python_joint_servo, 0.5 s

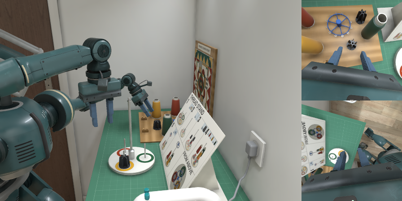R joints 144 13 -110 77 -38 98 103, 403 -34 305, 0 0 -100, -71 -71 0, 36. L joints -28 71 55 106 80 -87 -2, 396 547 100, 54 0 -84, -3 -100 -1, 56. Torso joints 217. Base. Camera 711 -650 605, -23 91 -33, 97 24 -1
right.servo_j([2.507, 0.218, -1.924, 1.336, -0.671, 1.716, 1.801])
right.gripper.move(0.036)
left.servo_j([-0.480, 1.236, 0.968, 1.848, 1.388, -1.512, -0.037])
left.gripper.move(0.056)
torso.move(0.217)
base.move(0.000, 0.000, 0.000)

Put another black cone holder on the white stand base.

right.servo_j([2.507, 0.219, -1.924, 1.338, -0.672, 1.715, 1.802])
left.servo_j([-0.512, 1.211, 0.833, 1.831, 1.346, -1.265, -0.051])
